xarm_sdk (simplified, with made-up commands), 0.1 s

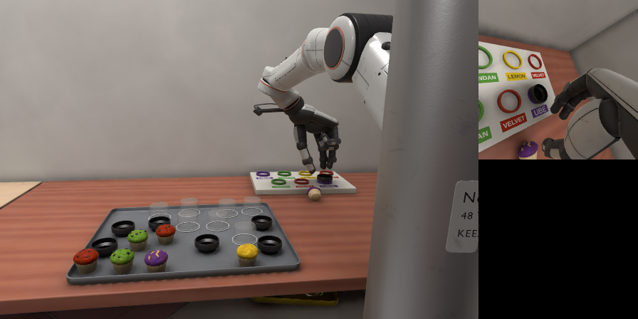R 778 26 901, -20 -22 -95, 65 -76 4, 48, tips 21 32 177, 34 101 178, 9 101 178, -14 57 94, -30 55 85. Base. Camera -215 249 1143, 97 2 -22, 3 -100 0
arm.set_servo_cartesian([778.0, 26.0, 901.4, 177.7, 17.3, 40.0])
arm.set_gripper_position(299)
arm.move_thumb(21.3, 31.8, 176.7)
arm.move_index(33.9, 101.1, 177.6)
arm.move_middle(9.1, 101.1, 178.0)
arm.move_ring(-14.2, 57.5, 93.6)
arm.move_little(-30.3, 55.1, 84.5)
base.move(0.0, 0.0, 0.0)

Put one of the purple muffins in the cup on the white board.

arm.set_servo_cartesian([764.3, 34.2, 899.6, 178.3, 21.2, 31.1])
arm.set_gripper_position(300)
arm.move_thumb(21.4, 31.6, 176.8)
arm.move_middle(9.1, 101.2, 177.9)
arm.move_ring(-14.3, 57.5, 93.7)
arm.move_little(-30.0, 55.8, 84.2)
base.move(0.0, 0.1, 0.0)
